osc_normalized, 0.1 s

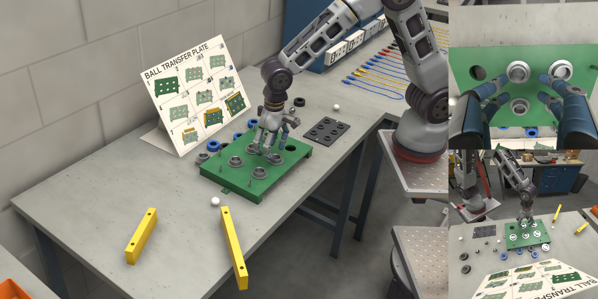R 809 128 81, -1 0 -100, 60 80 0, 48, tips 18 -32 147, 18 32 146, -18 33 147, -18 -32 146. Base. Camera 925 1269 892, 2 -81 -58, -100 -3 1

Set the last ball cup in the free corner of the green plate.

[0.141, -0.015, 0.005, 0.000, 0.000, 0.000, 0.24, 0.000, 0.000, 0.000, 0.000, 0.000, 0.000, 0.000, 0.000, 0.000, 0.000, 0.000, 0.000, 0.000, 0.000, 0.000]
